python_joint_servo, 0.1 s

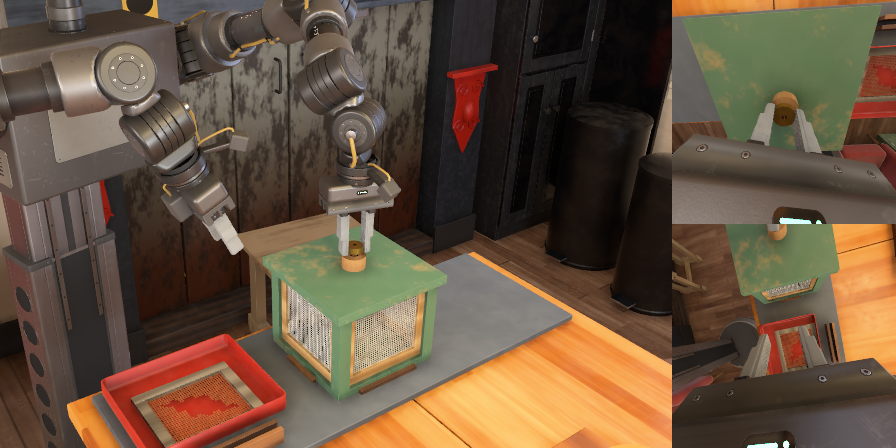R joints 109 27 -93 98 -67 19 -88, 555 -84 1195, 9 41 -91, 97 -23 0, 40. L joints 115 4 -128 70 -64 36 -54, 625 129 1123, 0 0 -100, -49 -87 0, 27. Torso joints 830. Base. Camera 1292 -703 1714, -58 68 -46, 75 66 2
right.servo_j([1.904, 0.474, -1.625, 1.717, -1.167, 0.328, -1.540])
right.gripper.move(0.040)
left.servo_j([2.011, 0.074, -2.239, 1.221, -1.115, 0.622, -0.939])
left.gripper.move(0.027)
torso.move(0.830)
base.move(0.000, 0.000, 0.000)

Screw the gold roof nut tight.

right.servo_j([1.904, 0.474, -1.625, 1.715, -1.168, 0.330, -1.542])
left.servo_j([2.020, 0.065, -2.264, 1.224, -1.089, 0.639, -1.457])
left.gripper.move(0.000)
